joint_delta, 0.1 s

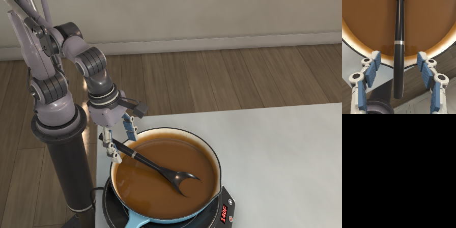R joints 55 -22 99 5 77 158, 203 -249 139, 21 -14 -97, -55 -84 0, 64. Camera 227 -806 818, 11 69 -72, 99 -12 3

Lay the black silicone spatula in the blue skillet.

R500500500500500500504
